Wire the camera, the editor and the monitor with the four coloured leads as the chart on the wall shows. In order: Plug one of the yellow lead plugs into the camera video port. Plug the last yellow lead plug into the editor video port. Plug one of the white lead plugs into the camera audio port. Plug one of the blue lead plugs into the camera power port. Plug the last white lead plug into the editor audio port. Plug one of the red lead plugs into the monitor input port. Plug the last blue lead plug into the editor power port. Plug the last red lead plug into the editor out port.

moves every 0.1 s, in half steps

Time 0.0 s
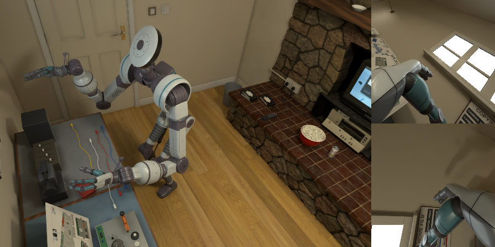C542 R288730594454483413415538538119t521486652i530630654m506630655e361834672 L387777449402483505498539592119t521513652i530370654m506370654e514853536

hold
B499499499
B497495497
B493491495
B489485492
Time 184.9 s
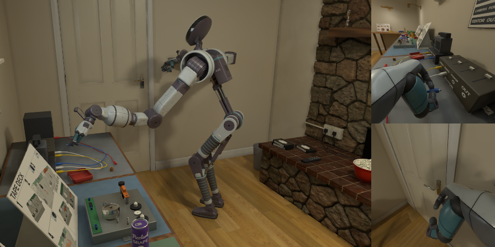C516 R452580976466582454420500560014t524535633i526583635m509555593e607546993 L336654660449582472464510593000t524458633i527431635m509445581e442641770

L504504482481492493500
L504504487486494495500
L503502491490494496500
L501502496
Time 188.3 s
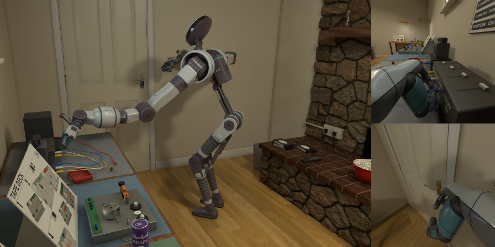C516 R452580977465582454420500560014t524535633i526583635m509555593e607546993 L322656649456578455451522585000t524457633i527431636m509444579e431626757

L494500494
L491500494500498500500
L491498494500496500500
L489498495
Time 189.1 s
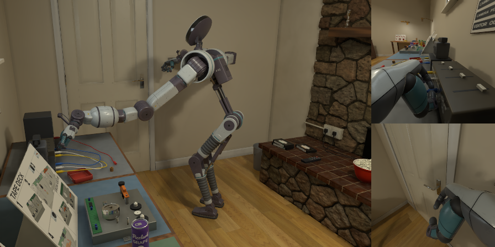C516 R452580976465582454420500560014t524535633i526583635m509555593e607546993 L321656648457578454449521583000t523456632i527431636m509444579e429623756

L491502494
L490500493
hold
L489500495
hold
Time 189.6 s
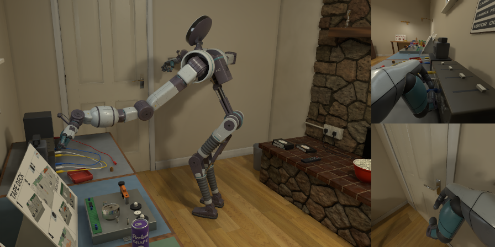C516 R453580977465582454420500560014t524535633i526583635m509555593e607546993 L320656648457578454449521583000t522456632i527431636m509444579e428623756

L487502496
L489502495t505480490m500500499
L487504493
hold
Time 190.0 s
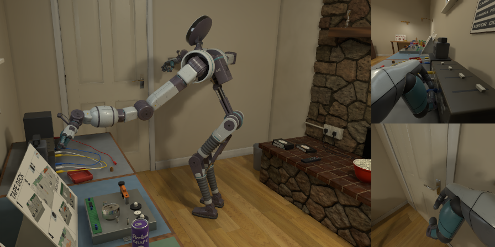C516 R453580977465582454420500560014t524535633i526583635m509555593e607546993 L320656648457578454449521583000t522456632i527430636m509444578e428622755

L490502493
hold
hold
hold
L496502499
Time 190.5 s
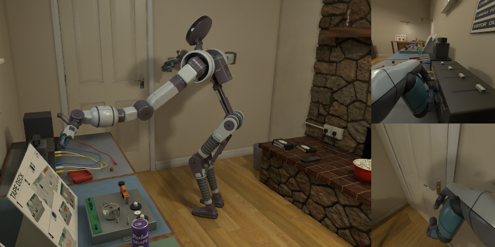C516 R453580977465582454420500560014t524535633i526583635m509555593e607546993 L320656648457578454449521583000t521456632i527430636m509444578e428622755

L501500501
L503502500
hold
L500500500
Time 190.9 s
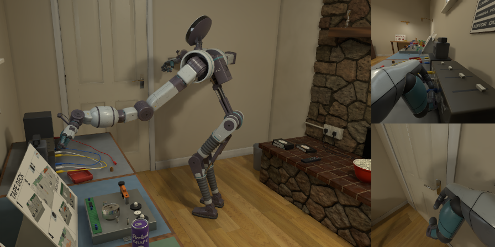C516 R452580976466582454420500560014t524535633i526583635m509555593e607546993 L320656648457578454449521583000t522456632i527431636m509444578e429623756

L497500500t503485492i503516490
Lt501495498i501506497
Lt499500500i499500500
Lt500501500i499499500
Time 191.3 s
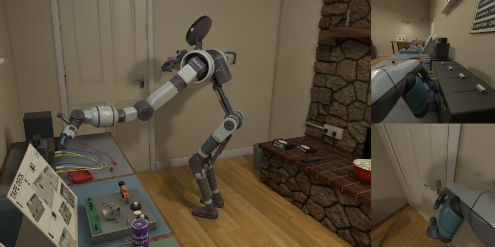C516 R452580976465582454420500560014t524535633i526583635m509555593e607546993 L320656648457578454449521583000t521456633i527430637m509444578e428623756

Lt500501500i499499500
Lt501502500i500499500
Lt500504500i499497500
Lt501507500i499491499m500501504
Lt501506500i498489498m500502509
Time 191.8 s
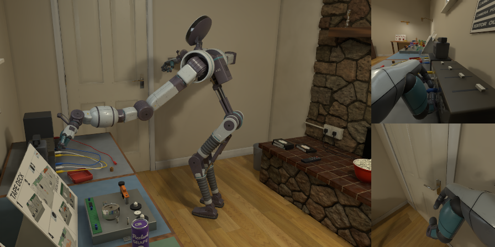C516 R452580976466582454420500560014t524535633i526583635m509555593e607546993 L320656648457578454449521583006t522461633i526425636m509444579e428623756

Lt501503501i499494499m500502509
L500496500t501500501i500499500m500500509
L501482504i500502500m500500506
L507466510t501502500i500499500
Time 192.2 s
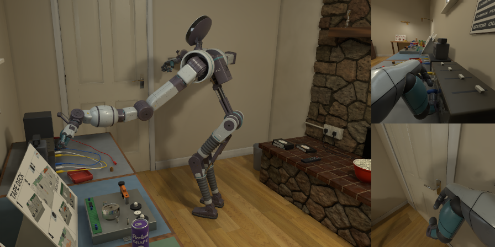C516 R452580976466582454420500560014t524535633i526583635m509555593e607546993 L320655649457578454449521583010t523464633i526420635m509446591e428623756

L514452514i500498500m500500502
L524446518501500501500
L540436519503500503500
L554430522506500503500
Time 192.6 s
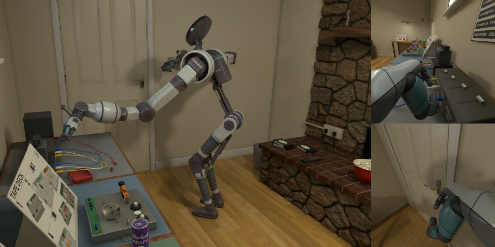C516 R452580976466582454420500560014t524535633i526583635m509555593e607546993 L326643653456578455449519584013t524466633i526418635m509446593e430627762

L565420521507500504500
L568418521509498506500
L564426520507498504500
L554436519506498503500
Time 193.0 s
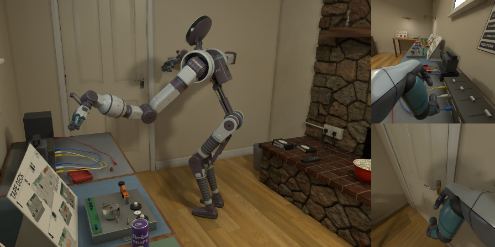C516 R452580977466582454420500560014t524535633i526583635m509555593e607546993 L339627657453578459448513585013t524466633i526418635m509446593e433632770

L540452513504500501500
L527466509
L513484504503500500500
hold
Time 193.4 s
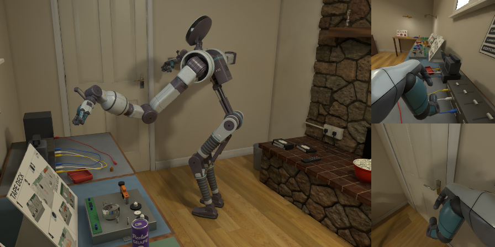C516 R452580976466582454420500560014t524535633i526583635m509555593e607546993 L344621659452579461448511585013t524466633i526418635m509446593e433633773

L500498500
hold
hold
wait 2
B500501502
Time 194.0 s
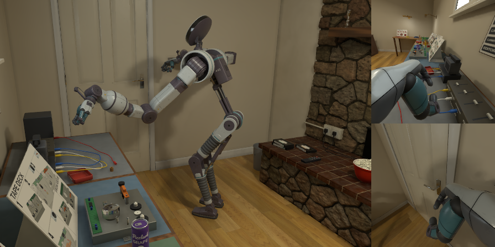C516 R452580976465582454420500560014t524535633i526583635m509555593e607546993 L344621659453579461448511585013t524466633i526418635m509446593e433633773

B500503504
B500506508
B500509511
B500512514
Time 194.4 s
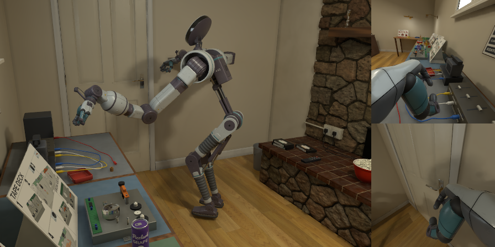C516 R449580973466582453419500559014t524535633i526583635m509555593e603546992 L347621653453579460447511584013t524466633i526418635m509446593e433633769

B499514517
B499516520
B499518523
B500520526
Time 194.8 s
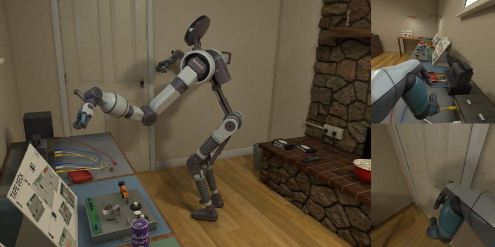C516 R439580961469582452416500554014t524535633i526583635m509555593e592546988 L354621636455579458442511581013t524466633i526418635m509446593e435633757

L499502499 B499523529
B499525532
B499527535
B499529537
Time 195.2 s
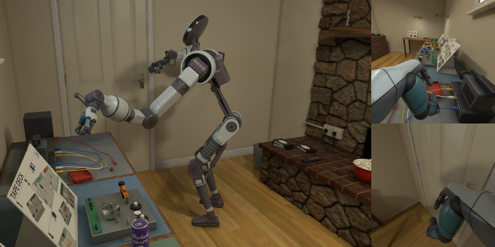C516 R425580941473582449412500547014t524535633i526583635m509555593e575546982 L368621611459579454435511576013t524466633i526418635m509446593e438633737

B498531540
B498533542
B498534544
B498536545
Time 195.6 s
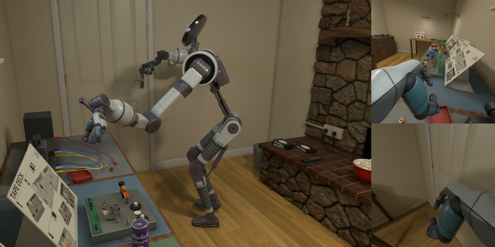C516 R409580913479582446407500536014t524535633i526583635m509555593e553546971 L391621578465579450427511568013t524466633i526418635m509446593e445632712

B498537547
B498539550
B497540551
B497541552
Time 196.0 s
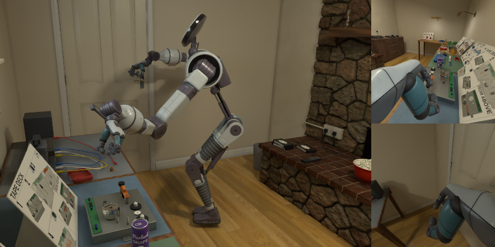C516 R394580878487582444403500523014t524535633i526583635m509555593e529546955 L421621543472579445419511557013t524466633i526418635m509446593e457632683

B497541553
B498542555
B497543555
B497544556
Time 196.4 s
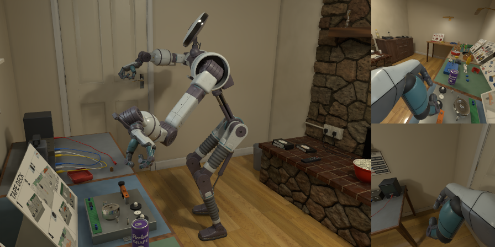C516 R383580837495582443400500508014t524535633i526583635m509555593e506546933 L461621510480579442411511544013t524466633i526418635m509446593e475632654

B497544556
B497544557
B497544556
B497544556
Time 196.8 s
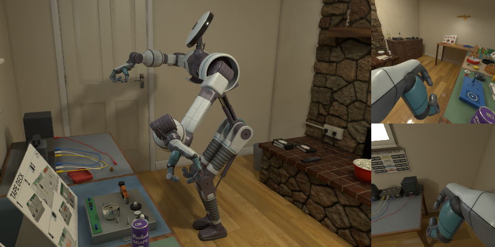C516 R379580793504582443400500493014t524535633i526583635m509555593e485546907 L506621482490579440405511530013t524466633i526418635m509446593e498632627

B497543555
B497543555
B498542555
B498542554
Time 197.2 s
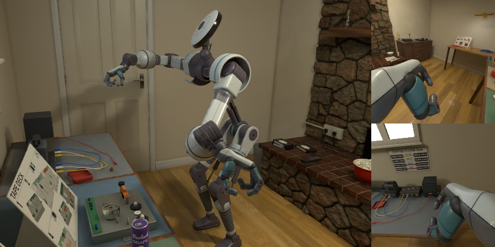C516 R381580750513582444403500477014t524535633i526583635m509555593e468546879 L555621463499579439402511515013t524466633i526418635m509446593e525632604

B498541552
B497540551
B497539550
B498537548
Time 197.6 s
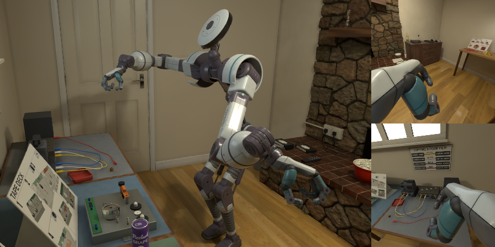C516 R390580710521582447407500464014t524535633i526583635m509555593e457546850 L603622451508579439401511501013t524466633i526418635m509446593e552632587

B498536546
B498534544
B498533542
B499531540
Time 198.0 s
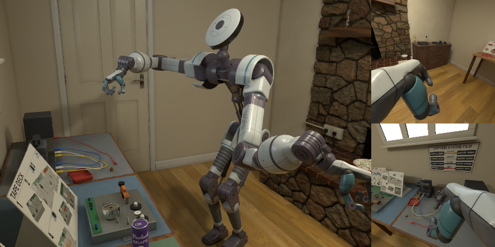C516 R400580681527582449411500454014t524535633i526583635m509555593e451546825 L640622446514579441401511490013t524466633i526418635m509446593e578632575

B499530537
B499527535
B499525532
B499523530
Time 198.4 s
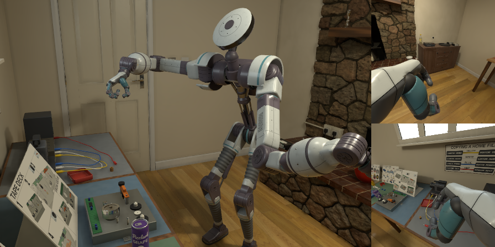C516 R412580655532582452417500445014t524535633i526583635m509555593e448546804 L675622446520579442403510480013t524466633i526418635m509446593e599632568

B499521527
B499519524
B499516520
B500514517
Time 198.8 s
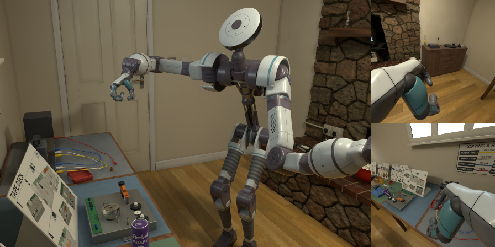C516 R424580635535582455421500438014t524535633i526583635m509555593e448546789 L702622448525579444405510472013t524466633i526418635m509446593e615632564

B500511514
B500509511
B500506508
B500504505
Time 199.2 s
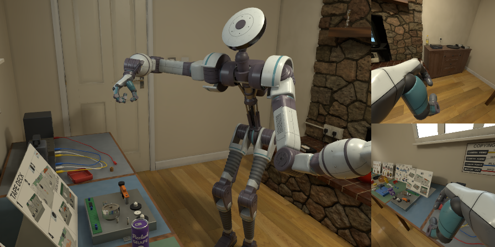C516 R428580628537582456423500436014t524535633i526583635m509555593e448546782 L712621450527579445405511469013t524466633i526418635m509446593e622632562

hold
hold
hold
hold
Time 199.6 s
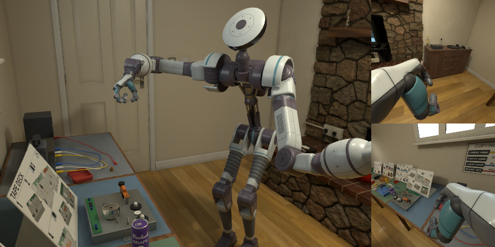C516 R429580627537582456423500436014t524535633i526583635m509555593e448546782 L714621450527579445406511469013t524466633i526418635m509446593e623632562

hold
R494518503501502501500 L492494514500508500500
R487542504 L482484530500516500500
R476568507503504503500 L470474549499526501500
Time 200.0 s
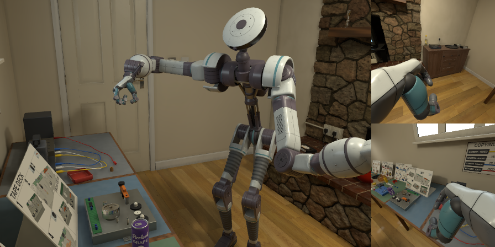C516 R428584627536582456423500436014t524535633i526583635m509555593e448546782 L713620453524579444404511473013t524466633i526418635m509446593e622635565

R469586512503504503500 L460466559500532503500
R466600512504506504500 L452466567501538501500
R465606513504506504500 L447464569501540501500
R463608512504506504500 L446464570500542503500e495534543
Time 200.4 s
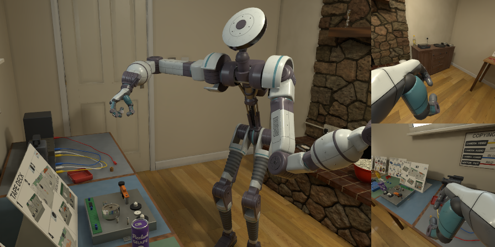C516 R422600629533584457421500438014t524535633i526583635m509555593e447547781 L704614463512579440401510494013t524466633i526418635m509446593e618642573

R463610512507506504500 L440462568501542504500e502528535
R463610512506508506500 L439462566501544504500
R463610512504508504500 L435464562503544503500
R462610513504506504500 L435466559503544503500
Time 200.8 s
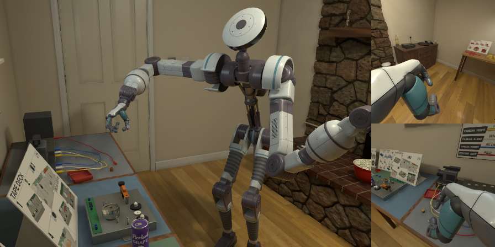C516 R414624632529586459418500442014t524535633i526583635m509555593e445549778 L690606478491580440404509526013t524466633i526418635m509446593e618647580

R463608512506506506500 L432466556503542503500
R468598510506506506500 L430468555501542504500
R472584509504506504500 L429468551501544504500
R477562506503506503500 L427468549504544504500
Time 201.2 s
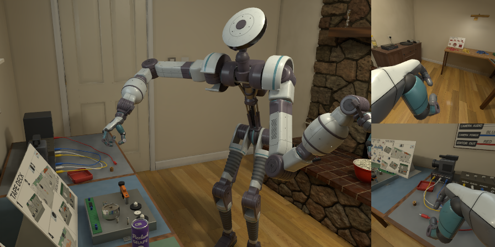C516 R407644634526588461417500445014t524535633i526583635m509555593e442553772 L675600490474580446415508552013t524466633i526418635m509446593e618649582

R485542505503504503500 L426468545504544504500
R493520502 L423470542503544503500
L424472538503544503500e527498492
R499500501 L430476532503540503500e547502498
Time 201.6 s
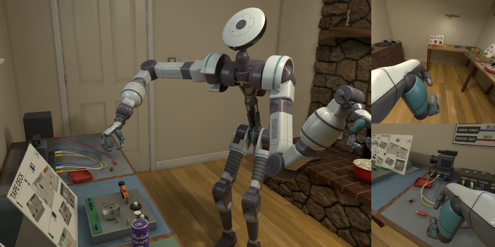C516 R405650634525589462416500446014t524535633i526583635m509555593e441555771 L661594498461581455431507572013t524466633i526418635m509446593e619648581

L440480528503534503500e544500495
L441480524503532503500e585510510
L431476522503536503500e645512526
L423478525506540503500e663504530
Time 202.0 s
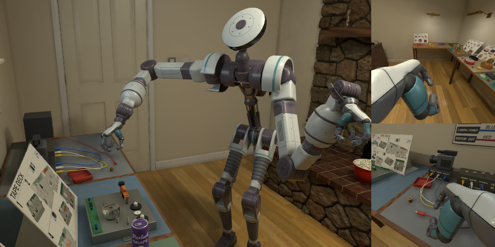C516 R404650635524589462416500446014t524535633i526583635m509555593e441555771 L648590504452581466449506586013t524466633i526418635m509446593e637651584

L418480527504542504500e619490512
L414478523504544504500e581484497
L410478516503544503500e576476493
L410478513503544503500e590466493
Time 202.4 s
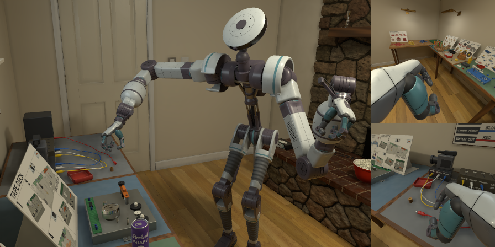C516 R405650635524589462416500446014t524535633i526583635m509555593e441555771 L630586510445582484476503597013t524466633i526418635m509446593e658648585

L411482511503544503500e600460491
L411484509503542503500e600450485
L410484504503542503500e589442480
L410486502504542504500e576438473
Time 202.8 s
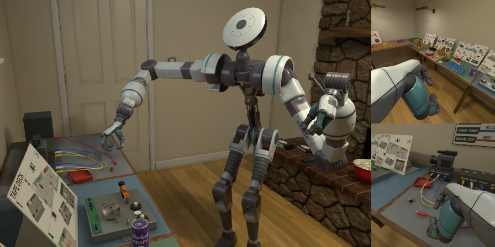C516 R405650635524589462416500446014t524535633i526583635m509555593e441555771 L612583513444583501505502600013t524466633i526418635m509446593e678637582

L416488497503538506500e552444469
L429492496501532504500
L449492495500524503500
L465494496500516503500
